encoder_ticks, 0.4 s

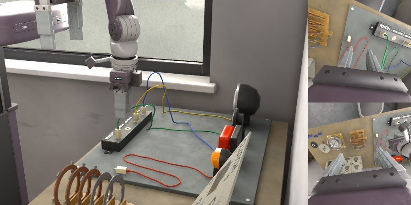R joints 9 4 23 118 0 36 -9, 356 -237 394, 0 0 -100, 0 100 0, 94. L joints -34 56 17 87 2 23 39, 392 -38 165, -7 3 -100, -13 99 4, 40. Torso joints 942. Base. Camera 802 -902 531, -33 88 -34, 94 34 -1
2150,2093,2304,3390,2046,2452,1947,94,1664,2691,2243,3039,2072,2315,2496,40,942,0,0,2048

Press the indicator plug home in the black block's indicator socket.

2150,2093,2304,3391,2048,2452,1947,94,1668,3010,2133,2693,2199,2553,2380,40,942,0,0,2048
